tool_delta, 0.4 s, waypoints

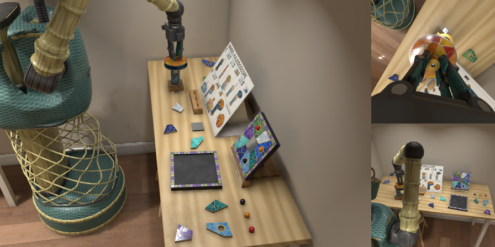R -51 806 1561, 0 100 1, 87 -1 50, 25. Camera 1808, 0 62 78, 100 0 0

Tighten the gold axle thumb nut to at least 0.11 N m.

R501499501500500596475
